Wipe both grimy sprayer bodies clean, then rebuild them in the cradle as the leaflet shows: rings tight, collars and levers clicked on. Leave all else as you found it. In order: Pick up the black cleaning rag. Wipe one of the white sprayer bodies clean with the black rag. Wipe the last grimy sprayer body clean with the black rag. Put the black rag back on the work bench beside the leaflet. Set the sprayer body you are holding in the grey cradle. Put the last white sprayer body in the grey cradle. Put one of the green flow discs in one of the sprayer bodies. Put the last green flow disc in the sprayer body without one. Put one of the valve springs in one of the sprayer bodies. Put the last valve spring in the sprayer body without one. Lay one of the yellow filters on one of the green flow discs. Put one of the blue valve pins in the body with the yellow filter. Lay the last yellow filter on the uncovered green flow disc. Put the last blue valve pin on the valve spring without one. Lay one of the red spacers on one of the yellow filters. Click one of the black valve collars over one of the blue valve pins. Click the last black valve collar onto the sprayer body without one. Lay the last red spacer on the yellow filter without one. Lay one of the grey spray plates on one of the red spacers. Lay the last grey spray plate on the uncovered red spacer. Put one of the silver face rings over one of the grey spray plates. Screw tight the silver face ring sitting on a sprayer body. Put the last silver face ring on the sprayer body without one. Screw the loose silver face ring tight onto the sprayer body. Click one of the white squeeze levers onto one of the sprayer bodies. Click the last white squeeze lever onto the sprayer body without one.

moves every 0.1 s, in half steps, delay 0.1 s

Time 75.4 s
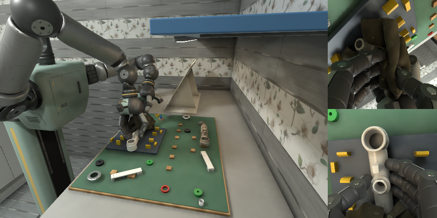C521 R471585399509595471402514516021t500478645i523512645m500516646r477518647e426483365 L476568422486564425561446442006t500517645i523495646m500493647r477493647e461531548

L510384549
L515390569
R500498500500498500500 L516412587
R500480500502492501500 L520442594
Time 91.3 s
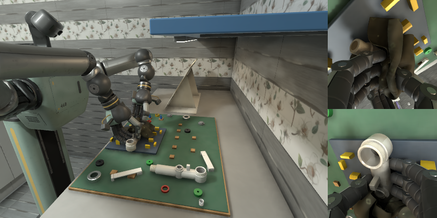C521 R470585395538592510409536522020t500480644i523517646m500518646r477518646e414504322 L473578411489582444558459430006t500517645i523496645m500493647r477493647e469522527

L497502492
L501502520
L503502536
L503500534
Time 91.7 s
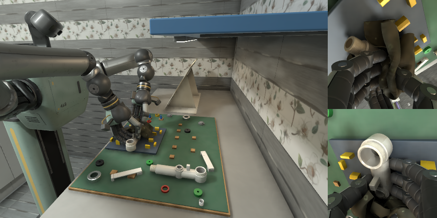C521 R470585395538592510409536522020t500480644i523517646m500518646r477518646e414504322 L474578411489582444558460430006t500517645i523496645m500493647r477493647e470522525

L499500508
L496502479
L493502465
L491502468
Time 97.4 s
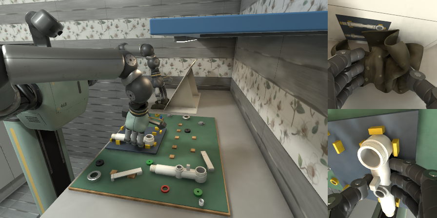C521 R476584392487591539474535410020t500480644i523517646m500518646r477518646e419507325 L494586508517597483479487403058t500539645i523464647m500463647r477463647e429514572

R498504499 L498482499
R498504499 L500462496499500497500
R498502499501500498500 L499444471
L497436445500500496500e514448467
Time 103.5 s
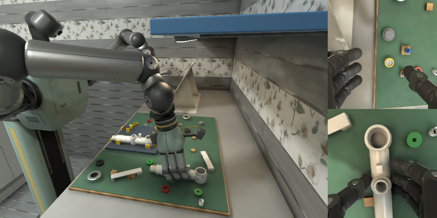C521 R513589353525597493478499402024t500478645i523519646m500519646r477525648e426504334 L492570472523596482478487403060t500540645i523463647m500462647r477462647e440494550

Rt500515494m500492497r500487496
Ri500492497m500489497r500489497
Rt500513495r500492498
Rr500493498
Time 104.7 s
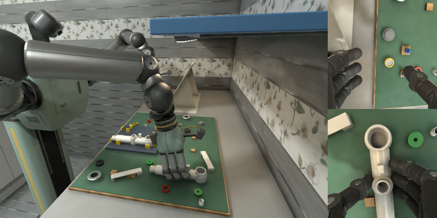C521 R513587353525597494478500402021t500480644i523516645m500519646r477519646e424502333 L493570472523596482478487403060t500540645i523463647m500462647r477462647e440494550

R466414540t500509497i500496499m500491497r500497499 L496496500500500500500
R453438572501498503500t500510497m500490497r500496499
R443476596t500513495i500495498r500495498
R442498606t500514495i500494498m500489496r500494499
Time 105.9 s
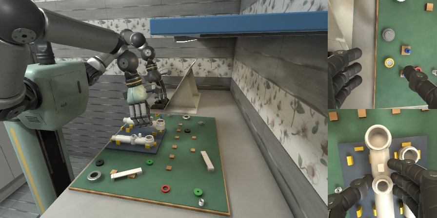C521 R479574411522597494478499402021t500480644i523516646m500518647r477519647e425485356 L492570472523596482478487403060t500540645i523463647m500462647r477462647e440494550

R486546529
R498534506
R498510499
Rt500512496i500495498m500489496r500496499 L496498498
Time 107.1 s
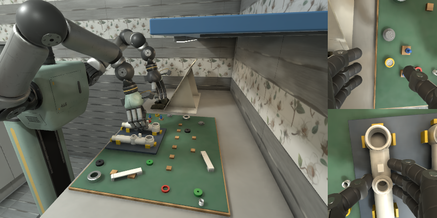C521 R477584418526596490479495402021t500479645i523516646m500518647r477519647e430488362 L492570472523596482478487403060t500540645i523463647m500462647r477462647e440494550

R501504498499500493500t500511496i500496499m500490496
R501506498499500493500t500512496m500489496r500496499
R499506497t500514494i500495498m500488495r500495498
R499504497502502496500t500515494i500494498r500494498
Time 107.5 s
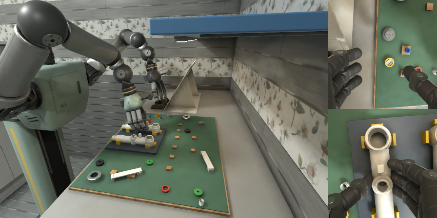C521 R477585418529595489479495402021t500479645i523516646m500518646r477519647e431489362 L492570472523596482478487403060t500540645i523463647m500462647r477462647e440494550

R498502499
Rt500514495r500495499
hold
hold
R498502499500500500500 Lt500502501i500496500m500498501r500496501
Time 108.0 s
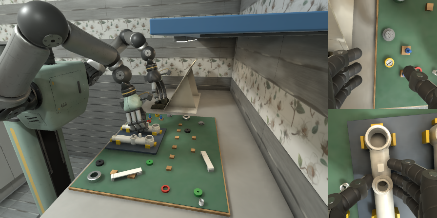C521 R477586418531595489478496403021t500480644i523516646m500518646r477519647e431489362 L492570472523596482478487403060t500540645i523463647m500462647r477462647e440494550

Lt500510503i500484501m500490502r500485501
Lt500521503i500456495m500477502r500457495
Lt500530501i500452491m500470500r500452491
Lt500527498i500455483m500474498r500454482
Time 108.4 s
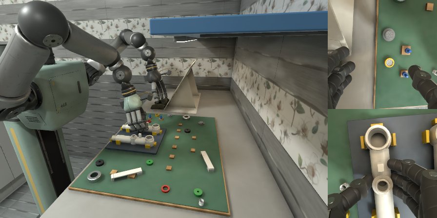C521 R477586418530595489478495403021t500480644i523516646m500518646r477519647e431489362 L492570472523596482478487403089t500553648i523435647m500446649r477435647e440494550

Lr500475487
Li500485490r500485489
hold
hold
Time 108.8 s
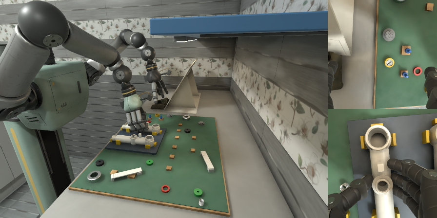C521 R477586418530595489478495403021t500480644i523516646m500518646r477519647e431489362 L492570472523596482478487403126t500574646i523398630m500426647r477400631e440494550

R498500499t500507498i500497500m500493498r500497500 Lt500498499i500499499m500503499
Rt500499500i500499500m500499500r500499500 Lt500494500m500507500
R498498499i500501500m500501500r500501500 Lt500491500m500509500
Lt500490500m500510500
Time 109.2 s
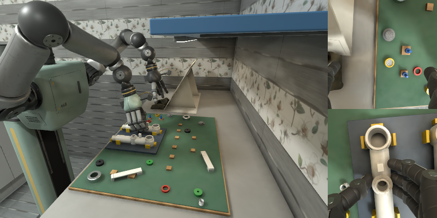C521 R477586418530595489478495403023t500478645i523516646m500519647r477519647e431489362 L492570472523596482478487403122t500571646i523398629m500431647r477401632e440494550

R496496498t500500499i500502500m500501500r500502500 Lt500490499m500510499
R496492498t500499500m500501500r500502500 Lt500492499m500511499
R494474500t500495500i500505500m500505500r500505500 Lt500494500m500510500
R492454494t500491500i500510500m500509500r500508500e469464502 Lt500494500m500511500
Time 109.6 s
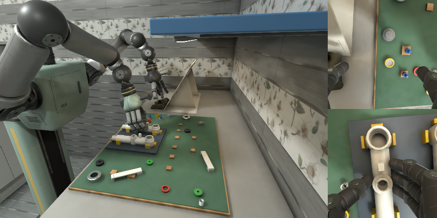C521 R476583418531595489478496403027t500477644i523519646m500521647r477522647e430487362 L493570472523596482478487403096t500559645i523398629m500446646r477401632e440494550

R493442465499500502500e447452481 Lt500493500m500511499
R497444428498498504500t500495501i500507501e445470449 Lt500492500m500512494
R503466398500498504500e453496425 Lt500492499m500511489
R511488383500500504500e462512418 Lt500491499m500511486
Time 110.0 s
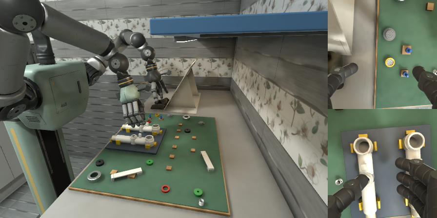C521 R476573408529595488479495402042t500470645i523527647m500529647r477529647e421481357 L492570472523596481478486403076t500553645i523398629m500459643r477401632e440494550

R513498380500500504500i500501500e465518423 Lt500491497m500510490
R512498382498500504500 Lt500491493m500510494
R512496380498500504500 Lt500491490m500509498
R511496383 Lt500490487m500506499
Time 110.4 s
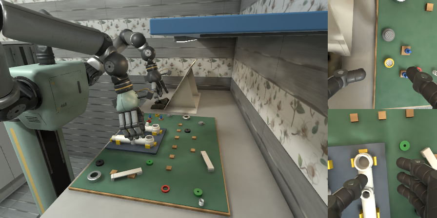C521 R479572378525596489479494402043t500469645i523529647m500529647r477529647e410485335 L492570472523596482478487403050t500541639i523398629m500473631r477401632e440494550

R508498402499500502500 Lt500490490m500504500
R505498429 Lt500491493
R502498464 Lt500492497
Re500496504 Lt500494500
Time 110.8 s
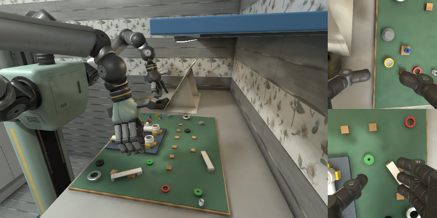C521 R481572362524596489479494402043t500469645i523529647m500529647r477529647e405489327 L492570472523596482478487403036t500530629i523398629m500477631r477401632e440494550

R499498502 Lt500502502m500502499
Lt500497501m500501500r500496496
Lt500497500
Lm500499500
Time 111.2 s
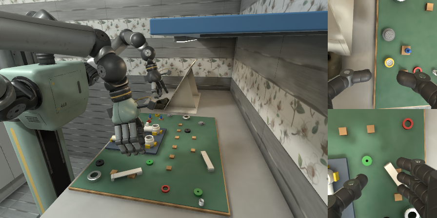C521 R481572362525596488479493402043t500469645i523529647m500529647r477529647e404489327 L492570472523596482478487403031t500527629i523398629m500478630r477401632e440494550

hold
R497500501
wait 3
Rt500498500i500504501m500502500r500504501
Rt500487503i500517502m500513503r500521503
Rt500475504i500543500m500529503r500548497
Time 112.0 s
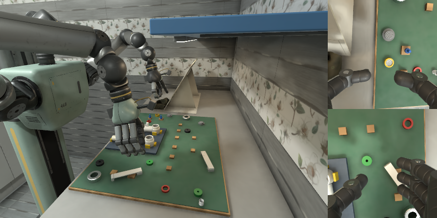C521 R481573362525596488479493402043t500469645i523529647m500529647r477530647e404489327 L492570472523596482478487403030t500525629i523398629m500477630r477401632e440494550

Rt500464501i500562487m500538500r500560486
Rt500467498i500555480m500532497r500551480
Rr500526487
Rt500486496i500515489r500513491
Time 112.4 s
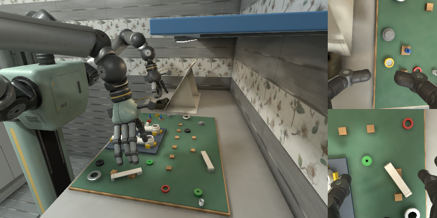C521 R481573362525596488479493402118t500434648i523593637m500569648r477593636e404489327 L492570472523596482478487403030t500525629i523398629m500477630r477401632e440494550

Rm500503499r500506495
Rt500496498
B501496500
B503485500
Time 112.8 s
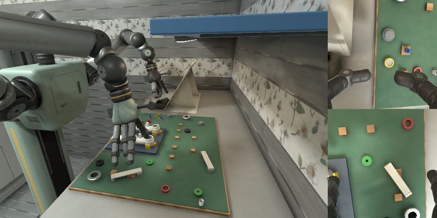C521 R481573362525596488479493402126t500426645i523603629m500573647r477601630e404489327 L492570472523596482478487403030t500525629i523398629m500477630r477401632e440494550

B506469500
B509456500
R498504488502500501500 B511449499
R498500495 B511449499
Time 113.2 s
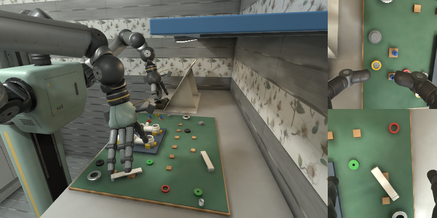C521 R481573347525596488479493402126t500425645i523603629m500574647r477602629e404489309 L493570457523596481478487403030t500525629i523398629m500477630r477401632e441493531

B510454500
B507467500
B504482500
hold
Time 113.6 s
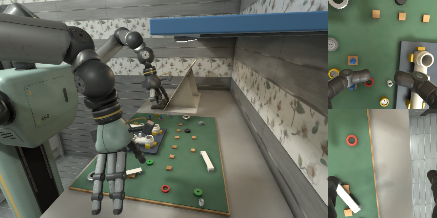C521 R482573327524596489479494402126t500425645i523603629m500574647r477602629e405489294 L493570437523596482478487403030t500525629i523398629m500477630r477401632e441494516

hold
hold
hold
hold
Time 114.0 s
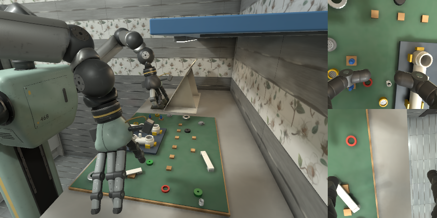C521 R482572329524596488479493402126t500425645i523603629m500574647r477602629e405489294 L493570439523596481478486403030t500525629i523398629m500477630r477401632e441494517

hold
hold
hold
R488496504499500502500t500502500m500499500 L496502468498482506500
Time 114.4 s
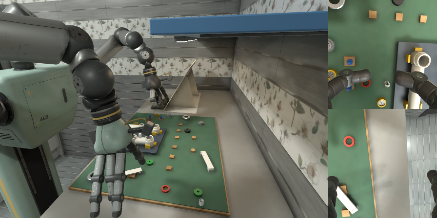C521 R482572328524596488479493402126t500425645i523603629m500574647r477602629e405489294 L493570438523596482478487403030t500525629i523398629m500477630r477401632e441494516

R476494505501500503500t500505500m500495500 L494506431495460511500
R472494504501500503500t500509500m500492500 L492508404496448516500
R471492503501500503500t500510500m500490500 L489510390494438519500e551480387
R472492506500500504500t500510500m500490500 L489510385496434520500
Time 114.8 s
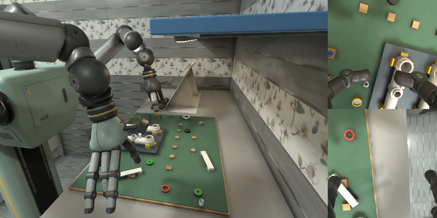C521 R478572329523597488479493402121t500430645i523603629m500569647r477602629e403488293 L492571426519597485503484401030t500525629i523398629m500477630r477401632e448490504

R472492506500500504500t500508500m500489500 L490510388498434516500
R473492508t500507500m500490500 L491510390498436514500
R475492507501500503500t500506499m500489499 L490510392498436514500
R483494504t500506499m500489499 L488510391499434513500e515514374
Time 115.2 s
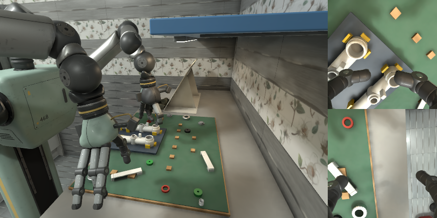C521 R472570330520597489480493402098t500440646i523603629m500556647r477602629e400488292 L490574400512599491553487416030t500525629i523398629m500477630r477401632e457489476

Rt500507500m500489497 L489512390501432513500e496508367
Rt500508500m500489493 L490516392502432512500e488516365
Rt500509500m500489489 L491524399503434510500e481524371
Rt500509498m500490487 L494536435503448508500e491530412
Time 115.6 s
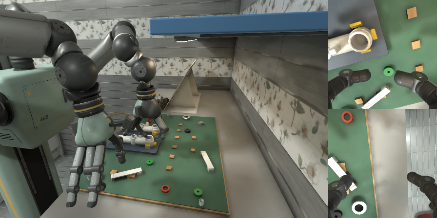C521 R470570331519598489480493402074t500448645i523603629m500539642r477602629e400488292 L487578373503600498591497459030t500525629i523398629m500477630r477401632e456493440

Rt500509495m500490491 L497542471503464503500
Rt500509491m500490495 L500528494500482500500
Rt500509488m500491498 L499508502
Rt500509488
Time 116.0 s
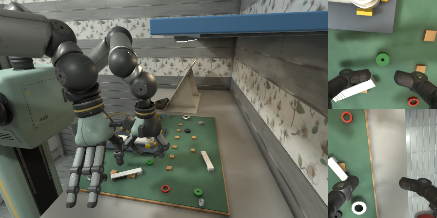C521 R470570331519598489480493402050t500460639i523603629m500527631r477602629e400487292 L487585366500600500598500481030t500525629i523398629m500477630r477401632e457498434

Rt500509492 L497498503500500500500
Rt500508496m500499500
Rt500507499
Rt500506500
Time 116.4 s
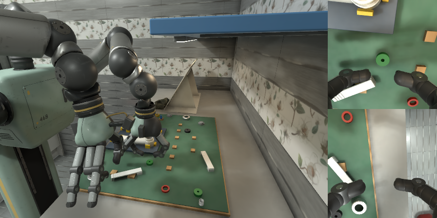C521 R470570331519598489480493402035t500470629i523603629m500523630r477602629e400487292 L487585366500600500598500481030t500525629i523398629m500477630r477401632e457498434

R498498506 L500496504
R498496506 L500496506
hold
Rt500501500
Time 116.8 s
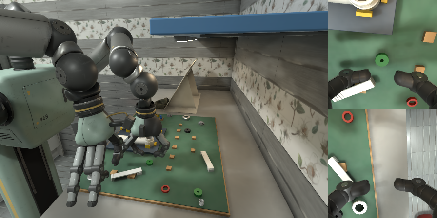C521 R470570331519598489480493402030t500475629i523603629m500523630r477602629e400487292 L487585366500600500598500481030t500525629i523398629m500477630r477401632e457498435

hold
hold
L498518506t500498500m500502500r500497497
L496534509t500499499i500501501m500504499
L496536509t500499500i500499500m500501500
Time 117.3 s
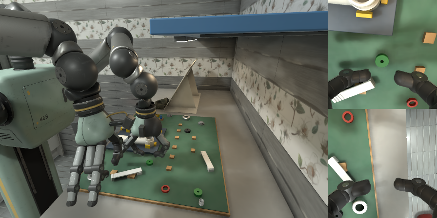C521 R470569331519598489480493402029t500476629i523603629m500523630r477602629e400487292 L487586367500600500598500481029t500524629i523398629m500477630r477401632e458499435

L498528506t500499499m500502499
L497514503t500495498i500503502m500507497r500498498
Lt500500499i500501500m500501500r500496496
Lt500497499i500501500m500505499r500497498
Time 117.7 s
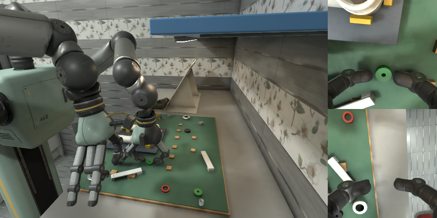C521 R470570331519598489480493402029t500476629i523603629m500523630r477602629e400487292 L487593368500600500598500481021t500522628i523400632m500483629r477402633e460502436

L499498502t500501501i500496496m500496502r500496496
Lt500500501m500500501r500496496
Lt500497501m500503502r500497497
Lt500495501m500504501
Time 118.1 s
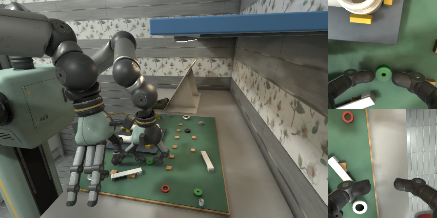C521 R470570331519598489480493402029t500476629i523603629m500523630r477602629e400487292 L487593368500600500598500481022t500522628i523402634m500482630r477399631e460502436

Lt500495500m500504500
Lt500499500m500501500
Lt500499499i500497497m500504498r500502502
Lt500498498i500501500m500506497r500506505
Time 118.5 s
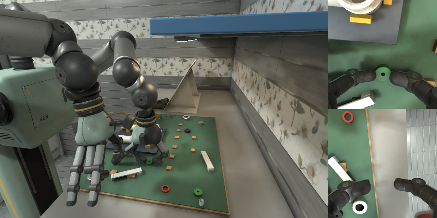C521 R470570331519598489480493402029t500476629i523603629m500523630r477602629e400487292 L487593367500600500598500481017t500519629i523402633m500484631r477398629e460502436

Li500503502
Lt500497499i500503502r500506505
Li500502502r500506505
Lr500507505
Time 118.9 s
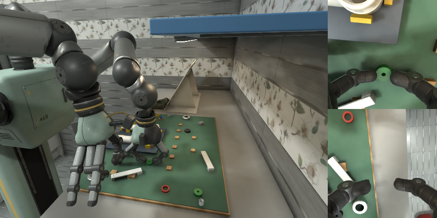C521 R470570331519598489480493402029t500476629i523603629m500523630r477602629e400487292 L487593368500600500598500481016t500519629i523406637m500485630r477403634e460502436

L499498502i500502501r500507505
L499480502498506499500
R505500504 L500456504498516499500t500496498i500503502r500506504
R532508507499506497500 L500428517500542500500i500505503
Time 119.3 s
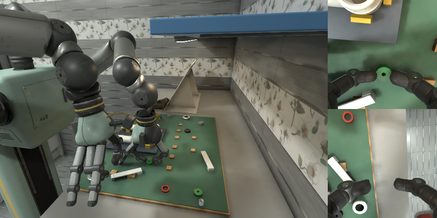C521 R470570331519598489480493402029t500476629i523603629m500523630r477602629e400487292 L487590368500600500597500478016t500519629i523409638m500485630r477410639e459499436

R563518510496510494500 L500414532501566498500
R590528513494514493500e575504554 L503440568500574500500r500502501
R608534516493516491500e586510565 L505474604500574500500i500504502m500505498r500502501
R612536517493518491500e585518567 L507494620500572500500
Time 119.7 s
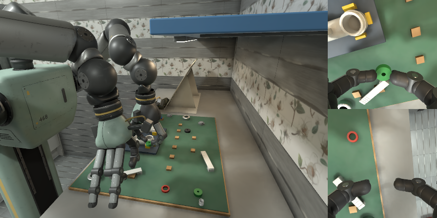C521 R483574332521597486473492404029t500476629i523603629m500523630r477602629e410488299 L487576375501600500580500440016t500519629i523413641m500485630r477413641e454489444

R612536516494518489500 L505496621500572500500i500504502r500502501
R609534512494518489500 L503498616502570501500e482472588
R605534513494516489500 L502500611502568501500e476476579
R588526512496512490500 L503512588502556501500r500502501e490494563
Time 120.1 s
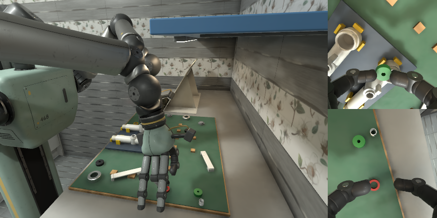C521 R508582336525594478460490409029t500476629i523603629m500523630r477602629e428493314 L489576401501600500538499407016t500519629i523417642m500485631r477415642e452482466

R566520507497508490500 L502522559502540501500e512516546
R533510503498504495500 L499514528502520501500
R509502499499502497500 L497504507
hold
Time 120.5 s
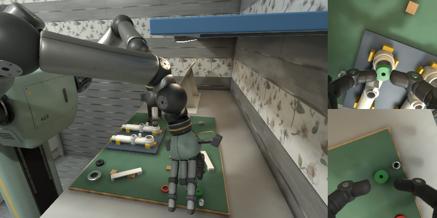C521 R523587338528592474453489412029t500476629i523603629m500523630r477602629e438499325 L490579415500600500507500400016t500519629i523417643m500485631r477417643e451482478

hold
L500498500500500500500
hold
R498500499
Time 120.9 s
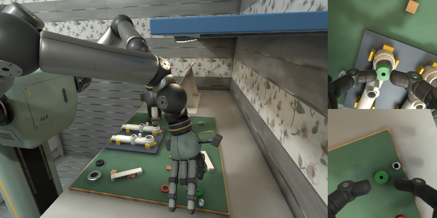C521 R523587337529592474453490412029t500476629i523603629m500523630r477602629e438499325 L490579415500600500507500400016t500519629i523417643m500485631r477417643e451482477

R497500497
L496498500
hold
hold
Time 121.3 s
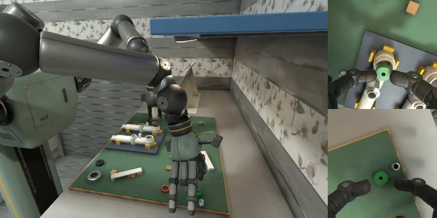C521 R523587337529592474453490412029t500476629i523603629m500523630r477602629e438499324 L490579415500600500507500400016t500519629i523417643m500485631r477417643e451482477

hold
R498514499 L500502500
R498528499t500502499i500499501m500495498r500499501 L501506498
R501530498t500501500i500499500m500499500r500501500 L501508498
